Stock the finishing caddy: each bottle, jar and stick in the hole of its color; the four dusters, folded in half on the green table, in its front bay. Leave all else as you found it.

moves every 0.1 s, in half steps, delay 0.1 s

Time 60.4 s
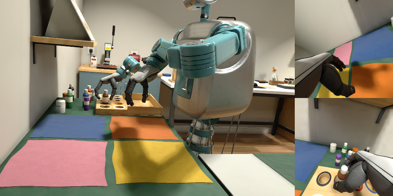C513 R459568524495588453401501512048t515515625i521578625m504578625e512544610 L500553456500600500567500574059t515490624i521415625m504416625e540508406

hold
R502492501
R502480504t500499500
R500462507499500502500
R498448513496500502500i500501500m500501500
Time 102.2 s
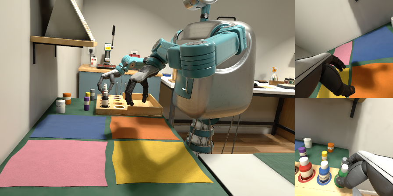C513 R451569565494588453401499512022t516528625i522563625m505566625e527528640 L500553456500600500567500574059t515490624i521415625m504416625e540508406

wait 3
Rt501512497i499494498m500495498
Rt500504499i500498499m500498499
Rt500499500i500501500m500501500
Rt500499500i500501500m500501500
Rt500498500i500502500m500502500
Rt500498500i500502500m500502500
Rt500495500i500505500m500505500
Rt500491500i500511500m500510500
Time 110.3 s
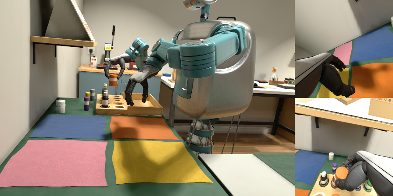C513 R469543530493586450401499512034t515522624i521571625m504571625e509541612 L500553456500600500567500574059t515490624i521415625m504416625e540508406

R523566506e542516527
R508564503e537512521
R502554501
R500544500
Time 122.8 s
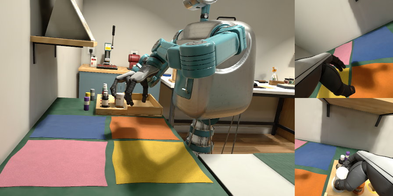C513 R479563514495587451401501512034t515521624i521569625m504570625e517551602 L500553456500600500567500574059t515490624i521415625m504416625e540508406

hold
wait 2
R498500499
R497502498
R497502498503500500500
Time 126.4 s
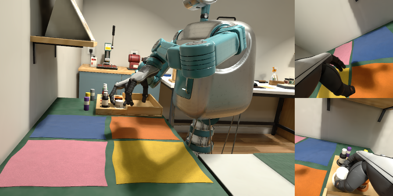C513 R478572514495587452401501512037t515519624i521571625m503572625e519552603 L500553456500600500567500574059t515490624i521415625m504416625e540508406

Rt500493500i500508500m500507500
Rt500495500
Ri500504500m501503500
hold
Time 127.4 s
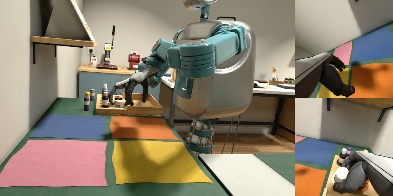C513 R478571514495587452401501512052t515513624i522580625m504580625e519552603 L500553456500600500567500574059t515490624i521415625m504416625e540508406

R501442506t500507500i499496500m500498500
R494426505499500502500t500501500i500499500m499500500
R481422506t500504500i500497500m500498500e459476485
R455444522t500499500i500499500
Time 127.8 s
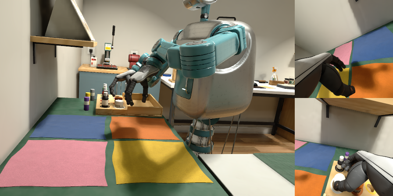C513 R478559515494587451401500512045t515518624i521577625m504578625e515550601 L500553456500600500567500574059t515490624i521415625m504416625e540508406

R429472541t500503500i500498500m500499500
R417490551t500499500i500501500m500499500
R413496553i500501500
R413500553
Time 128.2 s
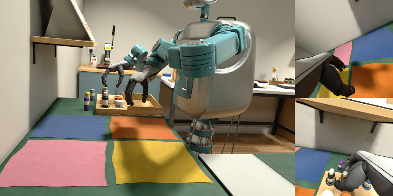C513 R465551522494587451401500512042t515519624i521575625m504577625e510544606 L500553456500600500567500574059t515490624i521415625m504416625e540508406

R413502553
R417510551
R420520546e494480523
R430532536e495488514
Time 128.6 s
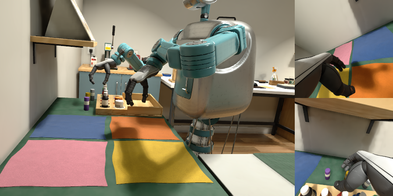C513 R446552533494587451401500512044t515518624i521576625m504577625e508538613 L500553456500600500567500574059t515490624i521415625m504416625e540508406

R443542525e499496504
R464550513
R482552504
R494552501
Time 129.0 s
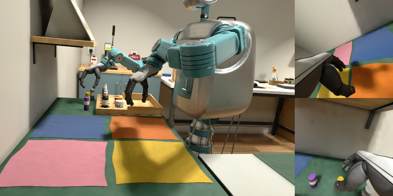C513 R434560539494587451401500512044t515518624i521576625m504577625e508537615 L500553456500600500567500574059t515490624i521415625m504416625e540507406

R498546499
R501536498
R501522498
R501512498
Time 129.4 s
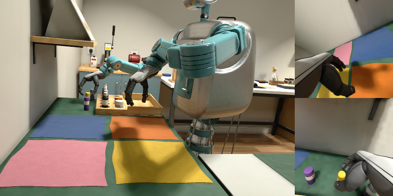C513 R433570539494587451401500512044t515518624i521576625m504577625e510540614 L500553456500600500567500574059t515490624i521415625m504416625e540508406

R500504500
hold
hold
Rt500505500i500495500m500495500
hold
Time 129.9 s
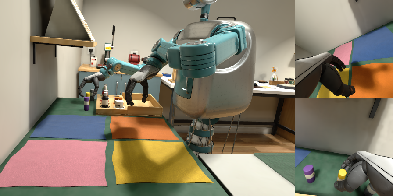C513 R433571539494587451401500512044t515518624i521576625m504577625e510541613 L500553456500600500567500574059t515490624i521415625m504416625e540507406

Ri500495500m500495500
Rt500504500i500495500m500495500
Rt500504500i500495500m500496500
Rt500504500i500495500m500495500
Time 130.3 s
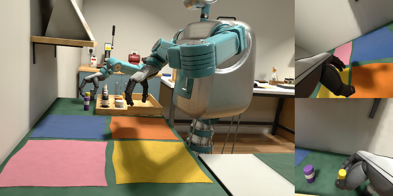C513 R433571539494587451401500512033t515523624i521570625m504570625e510541613 L500553456500600500567500574059t515490624i521415625m504416625e540507406

Rt500504500i500495500m500496500
Rt500504500i500495500m500496500
Rt500505500i500495500m500495500
Rt500505500i500495500m500495500
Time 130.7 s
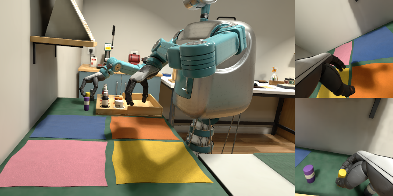C513 R433571539494587451401500512022t515527624i521564625m504565625e510541613 L500553456500600500567500574059t515490624i521415625m504416625e540507406

Rt500501500i500499500m500501500
Rt500506498i500497499m500500499
Rt500511497i500494498m500498499
Rt501511497m500496499
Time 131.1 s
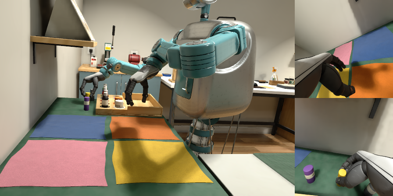C513 R433571539494587451401500512019t516529625i521562626m504564625e510541613 L500553456500600500567500574059t515490624i521415625m504416625e540508406

Rt501508498
hold
hold
R500490500
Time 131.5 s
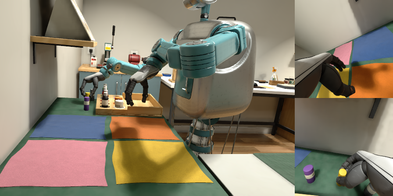C513 R433571539494587451401500512017t515530624i522561626m504563625e510541613 L500553456500600500567500574059t515490624i521415625m504416625e540507406

R502478501
R502462501
R504448501
R507432500
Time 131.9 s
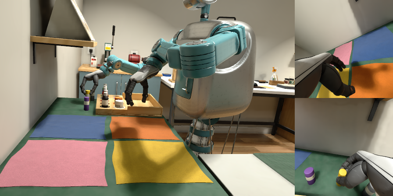C513 R433567539494587451401500512017t515530624i522561626m504563625e510540614 L500553456500600500567500574059t515490624i521415625m504416625e540508406

R513420502
R520414502e479470512
R532414503
R557436506
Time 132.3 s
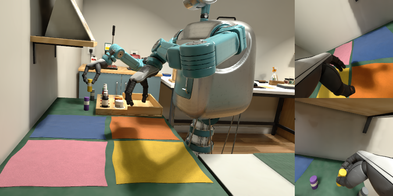C513 R436551540494587451401500512017t516530624i522561626m504563625e506535616 L500553456500600500567500574059t515490624i521415625m504416625e540508406

R582462512
R594482513t501510497i499493497
R591492513t501511497i499492497m500496498
R590502512t501512496
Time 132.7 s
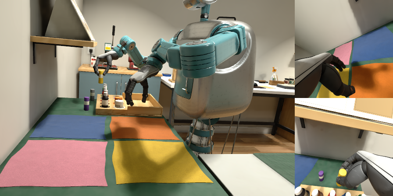C513 R452541542493587451401499512017t515530624i522561625m504563625e508533622 L500553456500600500567500574059t515490624i521415625m504416625e540508406

R586510514t501512497e535500537
R568534511
R549558508
R527568504t501510497i499494498
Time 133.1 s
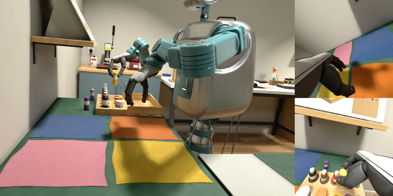C513 R469544545493587451401499512017t516530624i521561625m504563625e516534629 L500553456500600500567500574059t515490624i521415625m504416625e540508406

R512564504t501508498i499495499m501497499
R503554502
R500544500
R500532500
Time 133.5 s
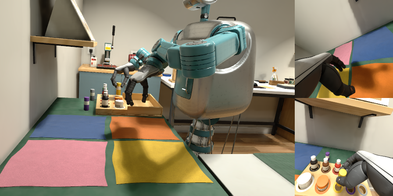C513 R473557545494587451401500512017t516530624i521561625m504563625e525537632 L500553456500600500567500574059t515490624i521415625m504416625e540508406

R500520500
R499510502
hold
hold
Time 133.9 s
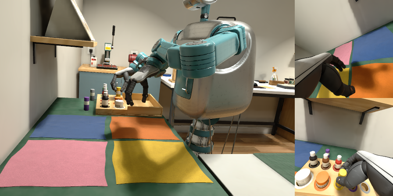C513 R473562545494587451401500512017t516530624i521561625m505563625e527538632 L500553456500600500567500574059t515490624i521415625m504416625e540508406

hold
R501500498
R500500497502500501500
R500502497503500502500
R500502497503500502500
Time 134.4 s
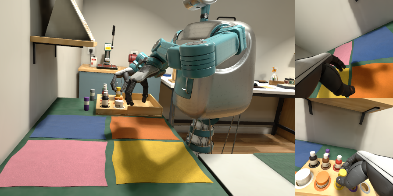C513 R473562545493587451401499512017t516530624i521561625m505563625e527539632 L500553456500600500567500574059t515490624i521415625m504416625e540508406

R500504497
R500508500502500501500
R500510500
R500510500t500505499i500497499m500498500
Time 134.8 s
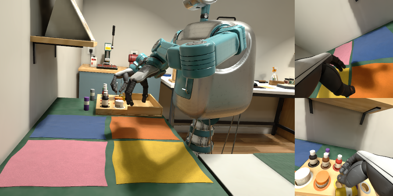C513 R473563545492588453401498512007t517537623i520556624m505560624e527539631 L500553456500600500567500574059t515490624i521415625m504416625e540508406

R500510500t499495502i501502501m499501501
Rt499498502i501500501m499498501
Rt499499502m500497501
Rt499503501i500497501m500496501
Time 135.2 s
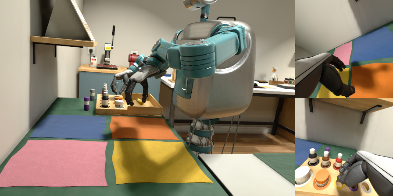C513 R473565545492588453401498512008t516535624i521557625m504559625e528540631 L500553456500600500567500574059t515490624i521415625m504416625e540508406

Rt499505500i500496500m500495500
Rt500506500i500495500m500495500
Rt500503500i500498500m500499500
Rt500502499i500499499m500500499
